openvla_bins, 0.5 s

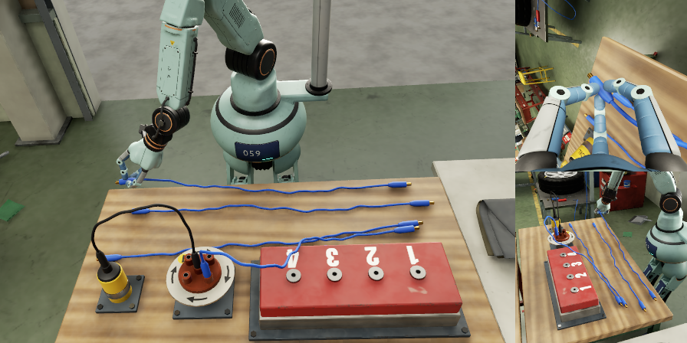R -362 20 1263, -57 62 53, 81 54 24, 10, tips 0 -11 144, 13 5 145, -13 5 145. Base. Camera 960, -7 -72 -69

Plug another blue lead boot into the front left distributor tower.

155 120 71 74 177 128 0 128 130 127 126 128 127 129 128 127 128 128 128
